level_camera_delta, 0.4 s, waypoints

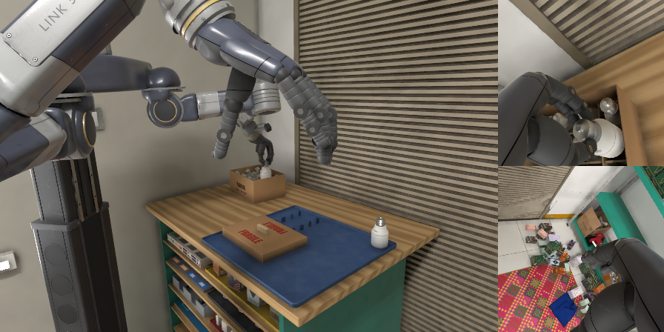R 21 75 361, 0 100 0, 98 0 -21, 96, tips 15 -12 123, 21 106 124, 4 106 125, -13 107 122, -28 104 102. L 57 345 1384, 1 100 0, -64 1 -77, 19, tips 15 -31 124, 24 -64 126, 6 -65 125, -10 -42 56, -22 -41 51. Base. Camera 510, -1 25 97, 100 4 0

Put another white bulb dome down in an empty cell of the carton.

R500500500500500500500 L500559500500500500485t501490497i499505498m500504499r500500500l501500500 B500500500
